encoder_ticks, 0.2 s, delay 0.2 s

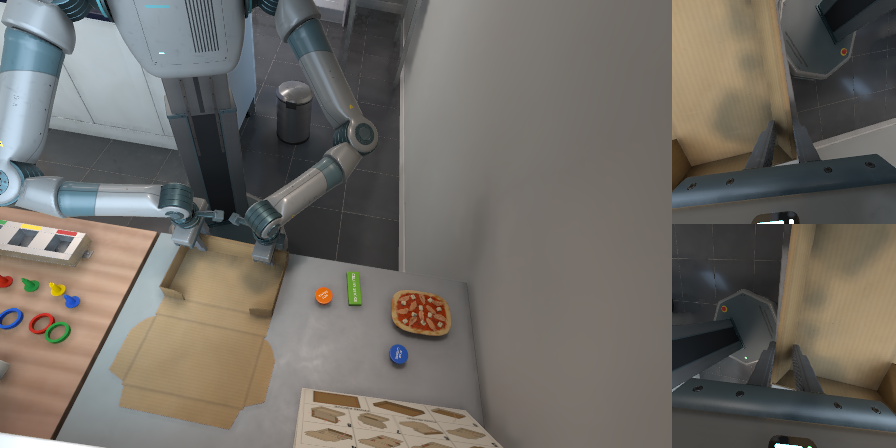R joints 47 30 -82 108 -119 84 15, 418 -75 828, -17 11 -98, 85 -48 -20, 30. L joints 52 22 -79 89 62 -94 -55, 520 106 828, -17 10 -98, -85 48 20, 30. Torso joints 867. Base. Camera 1060 -5 1757, -52 29 -80, 34 93 12
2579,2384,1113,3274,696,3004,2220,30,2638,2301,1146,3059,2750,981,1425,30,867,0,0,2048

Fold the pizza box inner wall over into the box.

2580,2377,1103,3289,665,3018,2247,0,2632,2314,1146,3082,2735,995,1434,14,866,0,0,2048
